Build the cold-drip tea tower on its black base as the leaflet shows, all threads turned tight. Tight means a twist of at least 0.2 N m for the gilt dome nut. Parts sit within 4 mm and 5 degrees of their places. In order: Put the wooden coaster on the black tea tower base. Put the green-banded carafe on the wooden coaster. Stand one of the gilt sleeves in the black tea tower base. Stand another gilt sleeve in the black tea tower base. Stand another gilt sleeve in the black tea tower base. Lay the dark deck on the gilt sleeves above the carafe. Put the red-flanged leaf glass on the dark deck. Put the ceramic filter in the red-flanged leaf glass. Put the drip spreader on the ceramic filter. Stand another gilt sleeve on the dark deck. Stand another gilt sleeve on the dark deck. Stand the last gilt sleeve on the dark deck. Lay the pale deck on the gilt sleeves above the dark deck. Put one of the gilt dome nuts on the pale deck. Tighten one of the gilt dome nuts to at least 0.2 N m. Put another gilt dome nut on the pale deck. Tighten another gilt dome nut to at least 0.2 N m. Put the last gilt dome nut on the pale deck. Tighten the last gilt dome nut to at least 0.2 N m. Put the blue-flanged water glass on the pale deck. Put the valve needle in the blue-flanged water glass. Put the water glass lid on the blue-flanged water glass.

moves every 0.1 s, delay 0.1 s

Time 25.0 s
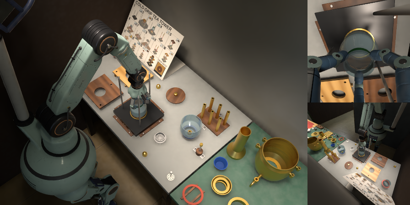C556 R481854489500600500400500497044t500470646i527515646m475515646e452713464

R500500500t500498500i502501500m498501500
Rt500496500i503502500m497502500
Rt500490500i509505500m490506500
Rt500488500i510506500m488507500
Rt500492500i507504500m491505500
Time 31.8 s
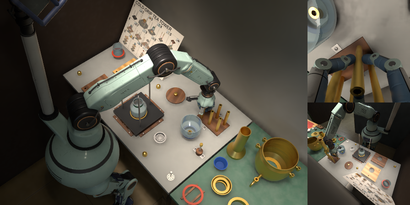C556 R567864483500600500540500592012t500486646i512507645m489507645e508742462

Ri480487486m520487485
Rm520487486
R500497500
R500485500
R500471500
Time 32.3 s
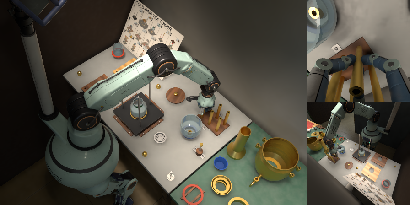C556 R567863483500600500540500592010t500486645i511507645m490507645e507740462

R496460501500503500500
R489455502500507500500
R475455505500515500500
R461456508500523501500
R454456509500527501500
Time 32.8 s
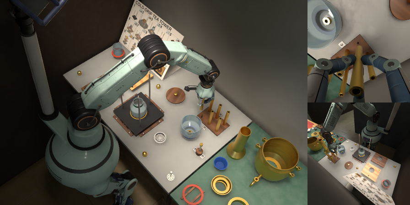C556 R559841485501600500555500584010t500486645i511507645m490507645e495720460

R452456509500528501500
R452457509500528501500
R453457509500527501500m518487487
R452456509500527501500
R452456510500527501500
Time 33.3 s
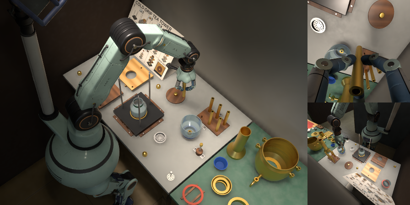C556 R534817490501600500589499545010t500486645i511507645m490506645e470700455

R452456510500526501500
R452457510500525502500
R452458510500525502500
R453461511500524501500
R460470511500519501500
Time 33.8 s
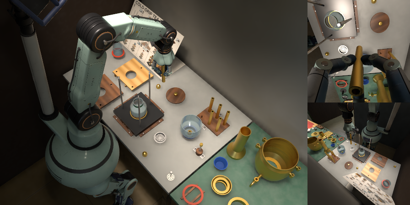C556 R507794495501600500600499498010t500486645i511507645m490506645e447689444

R469481510500513501500
R483491506
R495497502500502501500t500518490i482487487m518486487
hold
R501500501500500501500
